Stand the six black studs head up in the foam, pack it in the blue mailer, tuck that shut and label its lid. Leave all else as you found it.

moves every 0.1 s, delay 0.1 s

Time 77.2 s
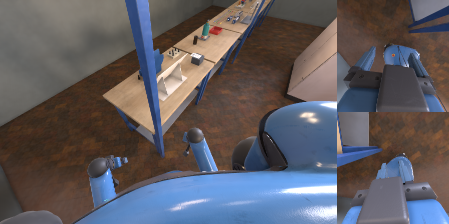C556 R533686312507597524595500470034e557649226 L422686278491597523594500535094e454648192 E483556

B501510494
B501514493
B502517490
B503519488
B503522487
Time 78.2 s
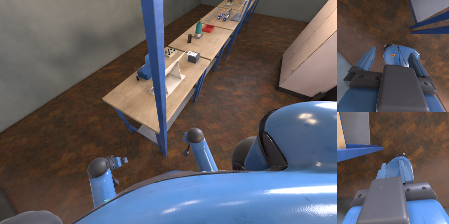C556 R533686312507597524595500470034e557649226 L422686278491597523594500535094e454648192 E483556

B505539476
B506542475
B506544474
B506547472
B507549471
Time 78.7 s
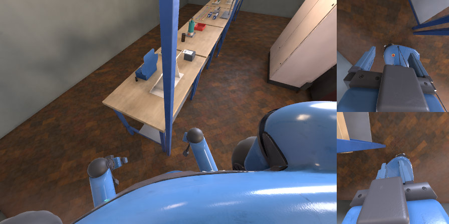C556 R533686312507597524595500470034e557649226 L422686278491597523594500535094e454648192 E483556

B508551470
B507552468
B507554467
B508556466
B509558466
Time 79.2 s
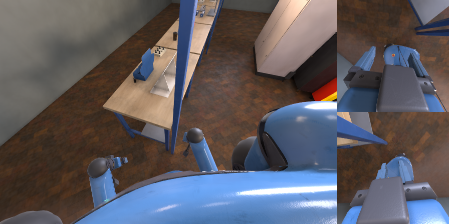C556 R533686312507597524595500470034e557649226 L422686278491597523594500535094e454648192 E483556

B509560465
B509561464
B509561463
B509562462
B509564462
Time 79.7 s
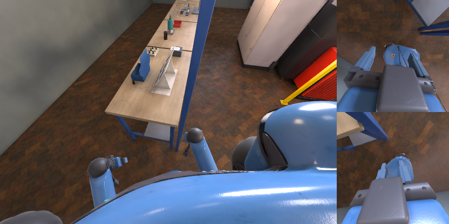C556 R533686312507597524595500470034e557649226 L423686278491597523594500535094e455648192 E483556

B509565462
B510565461
B510565461
B510565461
B509566461
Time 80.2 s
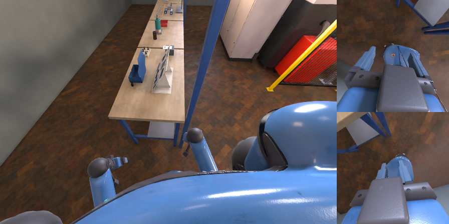C556 R533686312507597524595500470034e557649226 L422686279491597523594500535094e454648192 E483556

B510566460
B510565461
B510565461
B509565461
B509564462
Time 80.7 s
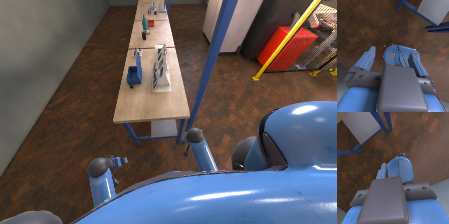C556 R533686312507597524595500470034e557649226 L422686279491597523594500535094e454648192 E483556

B509562463
B509562463
B509561463
B509560464
B508558465
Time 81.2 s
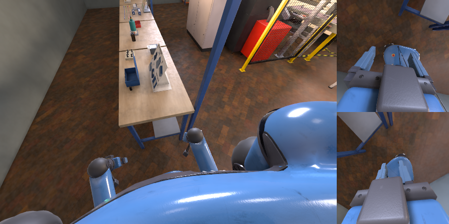C556 R533686312507597524595500470034e557649226 L422686278491597523594500535094e454648192 E483556

B508557466
B508555467
B508553468
B507552469
B507550471
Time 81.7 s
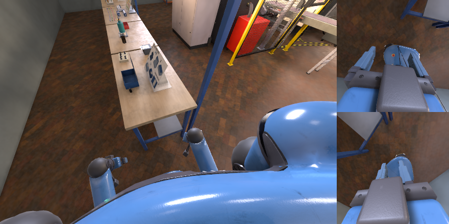C556 R533686312507597524595500470034e557649226 L422686279491597523594500535094e454648192 E483556

B506547472
B506545473
B506543475
B506540476
B505537477
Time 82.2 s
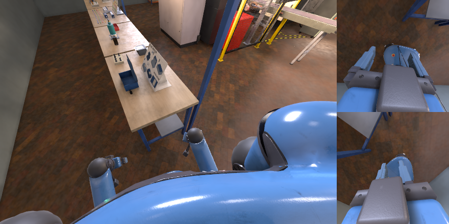C556 R533686312507597524595500470034e557649226 L422686279491597523594500535094e454648192 E483556

B504535479
B504532481
B504529482
B503527484
B503524486
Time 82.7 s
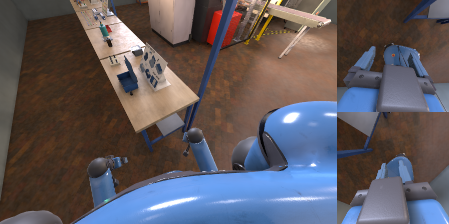C556 R533686312507597524595500470034e558649226 L423686279491597523594500535094e455648192 E483556

B503521488
B502518490
B501514491
B501511493
B501508495
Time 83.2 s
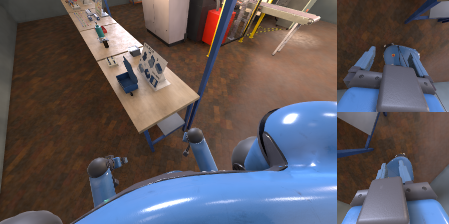C556 R534686312507597524595500470034e558649226 L423686278491597523594500535094e455648192 E483556

B501505497
hold
B501502499
B502505497
B503509494
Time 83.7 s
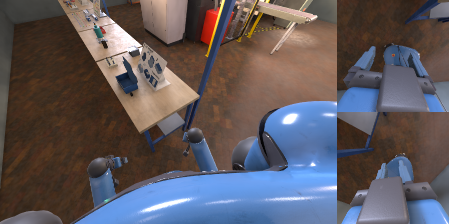C556 R533686312507597524595500470034e557649226 L422686278491597523594500535094e454648192 E483556

B504513492
B505517490
B507520488
B508523486
B510527483
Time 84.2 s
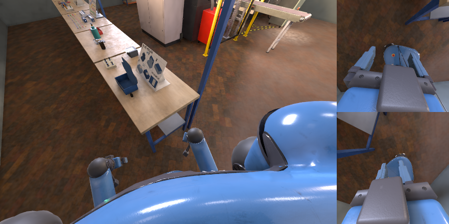C556 R533686312507597524595500470034e557649226 L422686278491597523594500535094e454648192 E483556

B511530481
B512533479
B513537477
B514540475
B515543473
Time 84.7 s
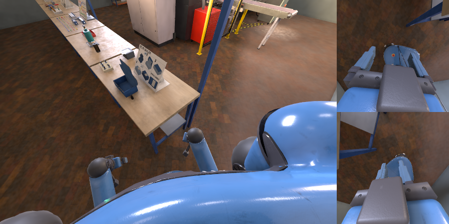C556 R533686312507597524595500470034e557649226 L422686278491597523594500535094e454648192 E483556

B517545471
B518548470
B519551468
B520553466
B521555465
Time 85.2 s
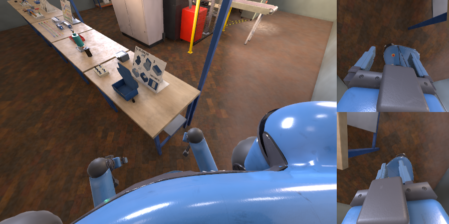C556 R533686312507597524595500470034e557649226 L422686278491597523594500535094e454648192 E483556

B521558464
B522560462
B523561461
B524563460
B525565460
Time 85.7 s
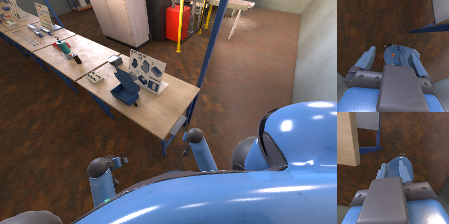C556 R533686312507597524595500470034e557649226 L422686279491597523594500535094e454648192 E483556

B525566459
B525567457
B526567457
B527568457
B527569456
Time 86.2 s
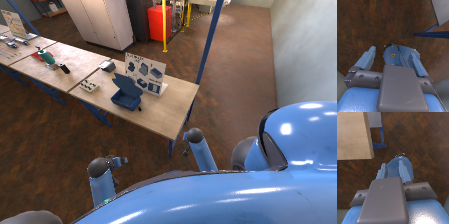C556 R533686312507597524595500470034e557649226 L422686279491597523594500535094e454648192 E483556

B526570456
B526570456
B527570456
B527570456
B526569456
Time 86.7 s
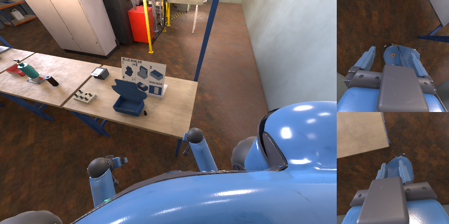C556 R533686312507597524595500470034e557649227 L422686279491597523594500535094e454648192 E483556

B526568456
B526567457
B526566458
B525566459
B524565459
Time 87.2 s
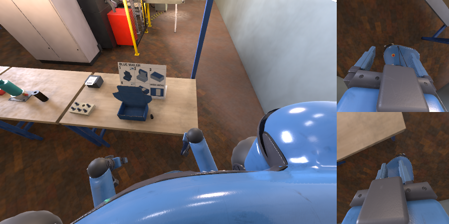C556 R533686312507597524595500470034e557649226 L422686279491597523594500535094e454648192 E483556

B523563460
B523561462
B522559463
B522557463
B521555465
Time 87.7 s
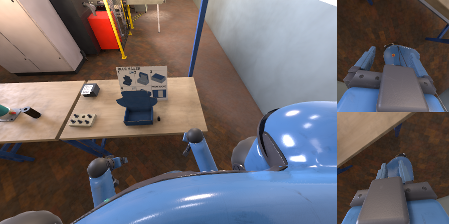C556 R533686312507597524595500470034e557649226 L423686279491597523594500535094e455648192 E483556

B520553467
B518550468
B517548470
B516545472
B516542473
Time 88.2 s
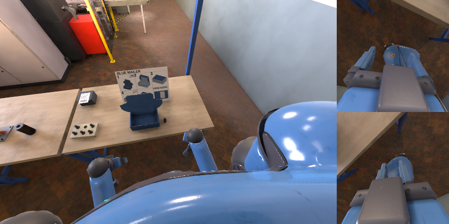C556 R533686312507597524595500470034e558649226 L423686278491597523594500535094e455648192 E483556

B515539475
B513536477
B511533480
B510530482
B509526483
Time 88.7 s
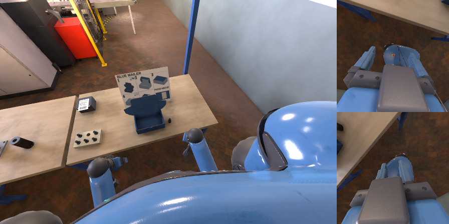C556 R534686312507597524595500470034e558649226 L423686278491597523594500535094e455648192 E483556

B508523485
B507520488
B506516490
B504512492
B503508495
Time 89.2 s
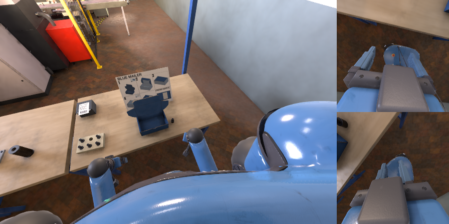C556 R534686312507597524595500470034e558649226 L423686278491597523594500535094e455648192 E483556

B502504498
hold
hold
hold
hold
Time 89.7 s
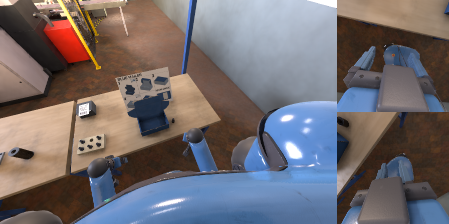C556 R533686312507597524595500470034e557649226 L422686278491597523594500535094e454648192 E483556

hold
L515498516500508500500
L531495532500515500500
L537495537500517500500
L537495537500518500460
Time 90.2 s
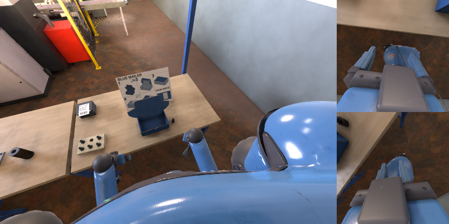C556 R533686312507597524595500470034e557649226 L429685285494597524597501524094e448650196 E483556

L538496538500518499460
L538496537500518499460
L537497536500518499460
L537498537500518499500
L537499537500518500500
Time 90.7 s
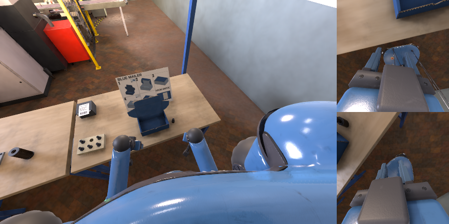C556 R533686312507597524595500470034e557649226 L450683305502597525600501490055e441655216 E483556

L537500537500518500500
L537500537500518499500
L537500536500517499500
L536501536500517499500
L536502536501518499500
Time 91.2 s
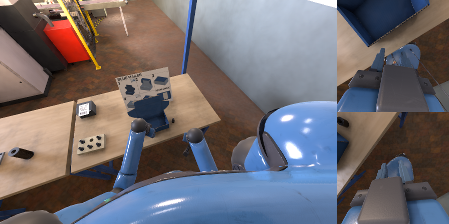C556 R533686312507597524595500470034e557649226 L470684325510597522591500458044e446654240 E483556

L536503537501518500500
L536504536500518500500
L537505536500518499500
L536506536501517499500
L536507536501517500500
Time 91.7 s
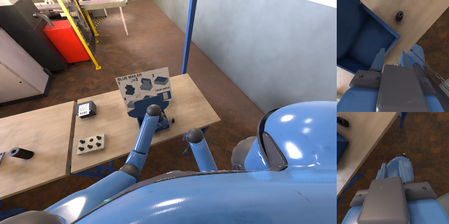C556 R533686312507597524595500470034e557649226 L491686345517597517571500430044e455646261 E483556

L534509535501517500500
L528511529500515499500
L520512521500512499500
L511508511501507500500
hold
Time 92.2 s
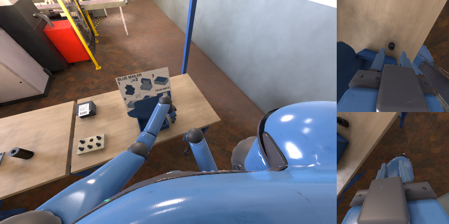C556 R533686312507597524595500470034e557649226 L507692361521597511548499412044e465632280 E483556

L499500500
hold
L499502500
L499513501
L499523501
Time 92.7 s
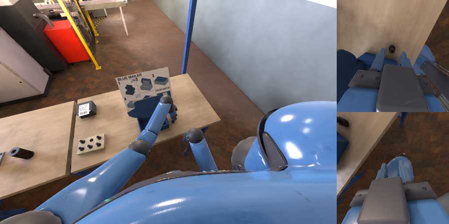C556 R533686312507597524595500470034e557649226 L508693362522597512546500411044e465632282 E483556

L500523500
L500518500
L500509500
hold
hold
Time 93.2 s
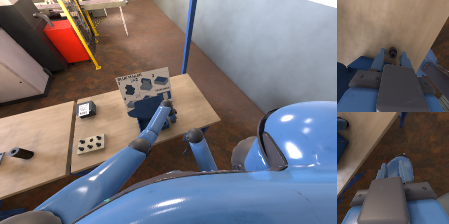C556 R533686312507597524595500470034e557649226 L508703362522597511546500411044e466630283 E483556

L500500500500500500460
L500500500500500500460
L500500500500500500460
hold
L500500500500500500461
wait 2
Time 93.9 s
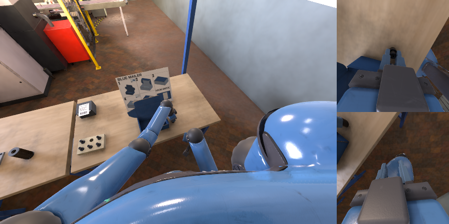C556 R533686312507597524595500470034e557649226 L508703362522597511546500411017e466630283 E483556

hold
L500494500
L500485500
L500476499
L500469499
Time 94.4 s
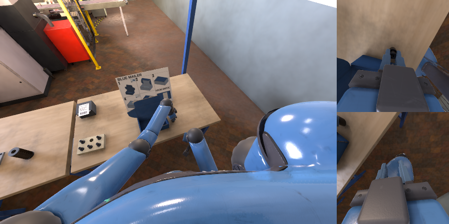C556 R533686312507597524595500470034e557649226 L508699362522597511546500411017e466631282 E483556

L500474500
L500488500
L500497500
hold
hold
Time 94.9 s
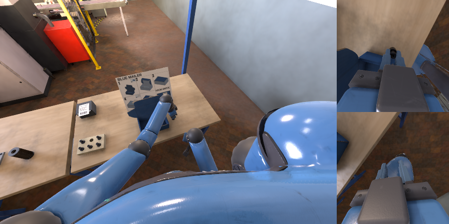C556 R533686312507597524595500470034e557649226 L508690362522597511546500411017e465632282 E483556

L490485491502495500500
L480469482504490500500
L473464477506487500500
L468465475507486500500
L463469475508486500500
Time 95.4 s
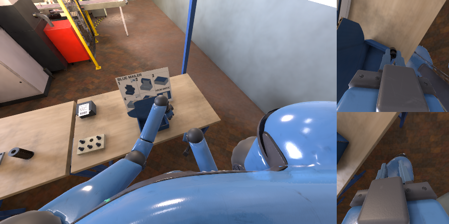C556 R533686312507597524595500470034e557649226 L499678355519596522560506420017e461640272 E483556

L459474477509486499500
L455481478510486499500
L452487478510486499500
L450489478509486498500
L449490479509487497500
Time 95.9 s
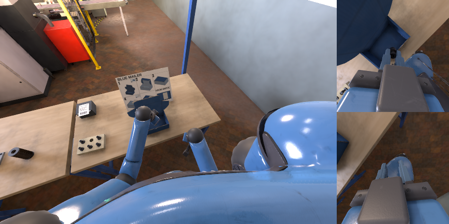C556 R533686312507597524595500470034e557649226 L475666342513589543578517440017e450651251 E483556

L449492479508487497500
L449492479507486497500
L450492478506486496500
L450492478504486496500
L449494479502486496500
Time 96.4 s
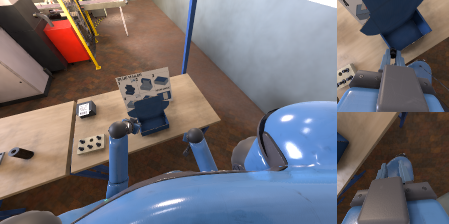C556 R533686312507597524595500470034e557649226 L447662330507582557592517464017e442655231 E483556

L448497481501487495500
L447502484499487495500
L446507489497487495500
L446513494496486495500
L446517497494486496500
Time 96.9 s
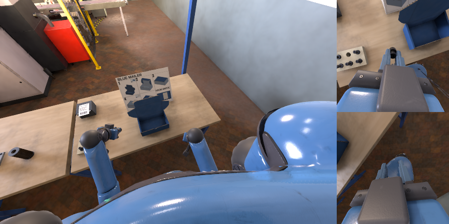C556 R533686312507597524595500470034e557649226 L418663322501583556599507488017e442655225 E483556

L447520499493486496500
L447521500492486496500
L448521500491486496500
L448521500490486497500
L448521501490490498500
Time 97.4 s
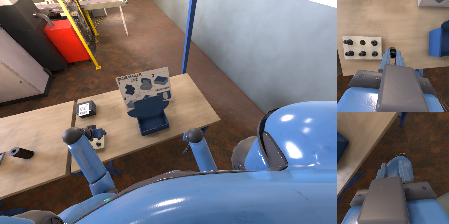C556 R533686312507597524595500470034e557649226 L389674322495590543599499514017e435654235 E483556

L448521500490495499500
L449521500491498499500
L450523500492499500500
L460525500493500500500
L473525501496500500500
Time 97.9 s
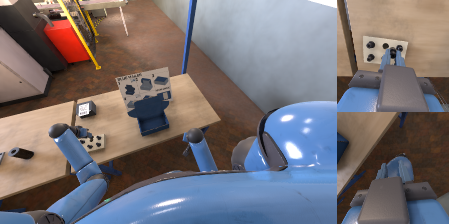C556 R533686312507597524595500470034e557649226 L362687322495596527598499522017e420649249 E483556

L485517500498500501500
L495506500499500501500
hold
hold
L502501498
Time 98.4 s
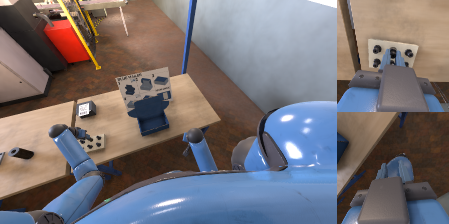C556 R533686312507597524595500470034e557649226 L357693322494597524598500522017e416647252 E483556

L504503497
L503504498
L502504499
L501506500
L500508500
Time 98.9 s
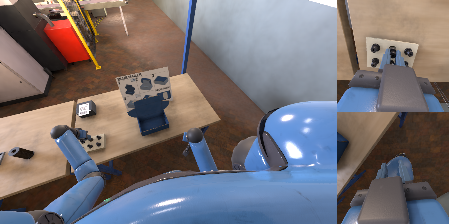C556 R533686312507597524595500470034e557649226 L358695321494597524598500522017e417648251 E483556

L500509500
L500509500
L500509500
L500508499
L500504500
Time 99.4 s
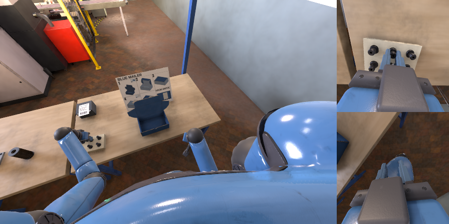C556 R533686312507597524595500470034e557649226 L358700321494597524598500522017e417648250 E483556

hold
hold
L500500500500500500517
hold
hold
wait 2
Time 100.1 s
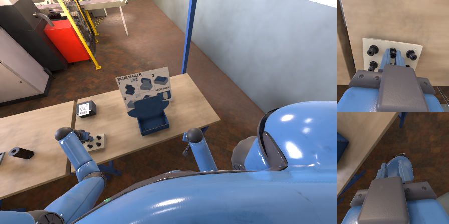C556 R533686312507597524595500470034e557649226 L358701321494597524598501522024e417648250 E483556

hold
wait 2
R500497500 L500497500
R500491500e500491500 L500491500e500491500
R500483500e500482500 L500483500e500482500
R500479500e500478500 L500479499e500478500
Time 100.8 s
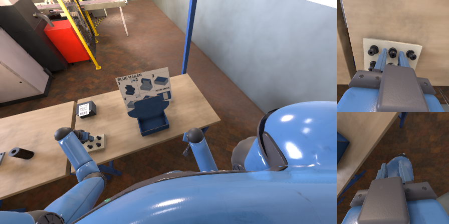C556 R533685312507597524595500470034e557649226 L358700321494597524598500522034e417648250 E483556

R500480499e500479500 L501480499e500479500
R500485500e500483499 L501485500e500484500
R500493500 L500493500
hold
hold
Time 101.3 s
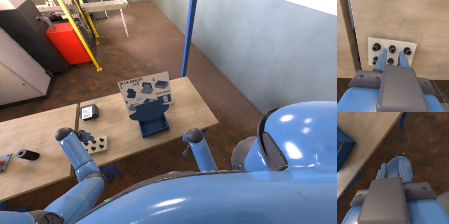C556 R533686312507597524595500470034e557649226 L358701321494597524598500522034e417648250 E483556

hold
hold
L500499499500493499500
L500499498499485498500
L501499498498482497500
